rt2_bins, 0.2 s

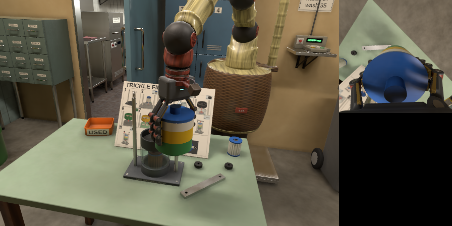R 712 -337 232, -1 -1 -100, 60 -80 0, 110. Camera 1337 -331 572, -92 -3 -40, -5 100 4

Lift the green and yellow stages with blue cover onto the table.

0 134 164 120 128 128 128 64
